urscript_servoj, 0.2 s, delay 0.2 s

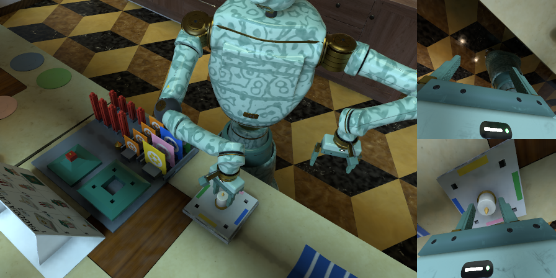R joints 68 10 -67 81 97 -125 -41, 519 -35 80, 5 -3 -100, -56 -83 0, 52. L joints 91 75 -93 136 -130 101 -150, 348 296 147, -1 -1 -100, 0 -100 1, 110. Torso joints 288. Base. Camera 1108 12 1009, -66 -12 -74, -23 97 5
servoj([1.1887, 0.1737, -1.1637, 1.4153, 1.6880, -2.1780, -0.7232]) # right
rq_move(134) # right
servoj([1.5967, 1.3043, -1.6209, 2.3684, -2.2649, 1.7669, -2.6167]) # left
rq_move(0) # left
set_torso([0.288])
set_base([0.000, 0.000, 0.0000])

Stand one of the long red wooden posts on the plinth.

servoj([1.2270, 0.1838, -1.1683, 1.4430, 1.7546, -2.2180, -0.6752]) # right
